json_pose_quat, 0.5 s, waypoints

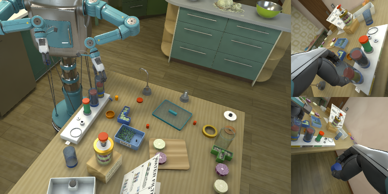R 376 12 280, 0 0 -100, 96 28 0, 22, tips 15 25 124, 21 63 125, 4 62 125. L 395 318 190, 0 0 -100, -75 -66 0, 51, tips 15 -12 125, 21 -79 125, 4 -78 125. Base. Camera 1531 534 1146, -72 6 -69, -1 100 9
{"right": {"position": [0.376, 0.012, 0.280], "rotation": [0.000, -0.602, -0.799, 0.001], "gripper": 0.022, "thumb": [0.015, 0.025, 0.124], "index": [0.021, 0.063, 0.125], "middle": [0.004, 0.062, 0.125]}, "left": {"position": [0.395, 0.318, 0.190], "rotation": [0.002, -0.912, 0.411, 0.001], "gripper": 0.051, "thumb": [0.015, -0.012, 0.125], "index": [0.021, -0.079, 0.125], "middle": [0.004, -0.078, 0.125]}, "base": [0.000, 0.000, 0.000]}

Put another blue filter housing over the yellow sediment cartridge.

{"right": {"gripper": 0.007, "thumb": [0.016, 0.040, 0.120], "index": [0.021, 0.052, 0.121], "middle": [0.004, 0.059, 0.124]}, "left": {"position": [0.395, 0.318, 0.158], "rotation": [0.002, -0.911, 0.412, 0.000], "gripper": 0.037, "thumb": [0.017, -0.040, 0.119], "index": [0.021, -0.061, 0.122], "middle": [0.004, -0.068, 0.123]}}
